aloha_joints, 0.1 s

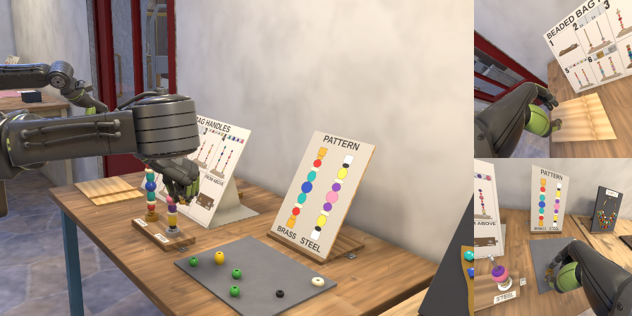R joints 106 55 -110 132 52 -85 130, 451 -212 165, 20 23 -95, 73 -68 -1, 5, tips 15 31 125, 16 59 126, 7 44 71, -10 41 63, -21 40 57. L joints 103 67 -97 108 66 -70 55, 522 331 208, 1 0 -100, -99 -17 -1, 25, tips 15 -27 125, 23 -67 125, 6 -66 126, -10 -40 66, -21 -39 60. Torso joints 378. Base. Camera -145 -1018 547, 66 70 -27, 73 -69 2
[1.795, 1.171, -1.692, 1.886, 1.155, -1.219, 0.967, 0.26, 0.015, -0.027, 0.125, 0.023, -0.067, 0.125, 0.006, -0.066, 0.126, -0.010, -0.040, 0.066, -0.021, -0.039, 0.060, 1.855, 0.959, -1.924, 2.305, 0.915, -1.489, 2.267, 0.05, 0.015, 0.031, 0.125, 0.016, 0.059, 0.126, 0.007, 0.044, 0.071, -0.010, 0.041, 0.063, -0.021, 0.040, 0.057, 0.378, 0.000, 0.000, 0.000]

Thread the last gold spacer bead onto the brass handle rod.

[1.794, 1.172, -1.693, 1.887, 1.154, -1.217, 0.967, 0.26, 0.015, -0.027, 0.125, 0.023, -0.067, 0.125, 0.006, -0.067, 0.125, -0.010, -0.040, 0.066, -0.021, -0.039, 0.059, 1.865, 0.788, -1.855, 2.281, 1.010, -1.579, 2.367, 0.00, 0.015, 0.035, 0.124, 0.016, 0.056, 0.125, 0.007, 0.044, 0.071, -0.010, 0.041, 0.063, -0.021, 0.040, 0.057, 0.378, 0.000, 0.000, 0.000]
